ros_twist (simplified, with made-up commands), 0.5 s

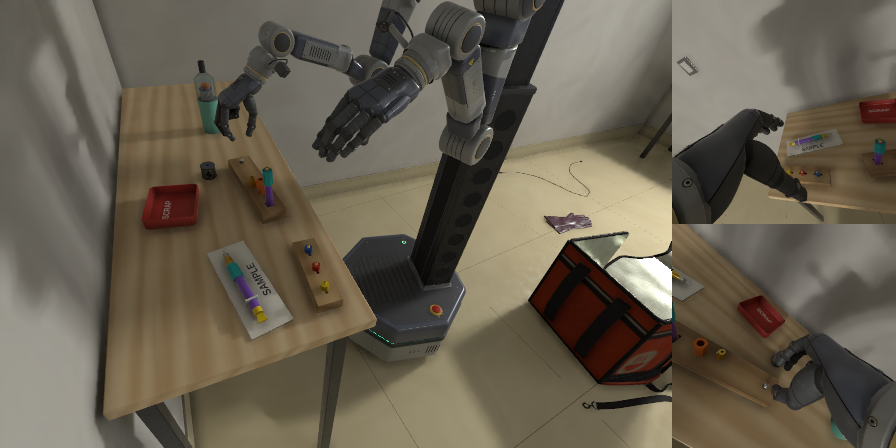R 567 7 900, 1 4 -100, 95 32 2, 29, tips 15 25 124, 24 69 125, 6 69 126, -10 41 65, -21 39 60. L 377 331 1044, 34 -7 -94, -78 -58 -24, 96, tips 15 12 123, 21 -106 124, 4 -106 125, -13 -107 122, -28 -104 102. Base. Camera 509 840 1323, -19 -73 -66, -98 19 7

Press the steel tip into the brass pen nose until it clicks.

right_twist: {linear: {x: 0.004, y: -0.014, z: -0.083}, angular: {x: -0.05, y: -0.01, z: 0.00}}
right_gripper: {position: 0.030}
right_thumb: {thumb_x: 0.000, thumb_y: 0.000, thumb_z: 0.000}
right_index: {index_x: 0.000, index_y: 0.000, index_z: 0.000}
right_middle: {middle_x: 0.000, middle_y: 0.000, middle_z: 0.000}
right_ring: {ring_x: 0.000, ring_y: 0.000, ring_z: 0.000}
right_little: {little_x: 0.000, little_y: 0.000, little_z: 0.000}
left_twist: {linear: {x: 0.000, y: 0.000, z: 0.000}, angular: {x: 0.00, y: 0.00, z: 0.00}}
left_gripper: {position: 0.096}
left_thumb: {thumb_x: 0.000, thumb_y: 0.000, thumb_z: 0.000}
left_index: {index_x: 0.000, index_y: 0.000, index_z: 0.000}
left_middle: {middle_x: 0.000, middle_y: 0.000, middle_z: 0.000}
left_ring: {ring_x: 0.000, ring_y: 0.000, ring_z: 0.000}
left_little: {little_x: 0.000, little_y: 0.000, little_z: 0.000}
cmd_vel: {linear: {x: 0.000, y: 0.000}, angular: {z: 0.000}}
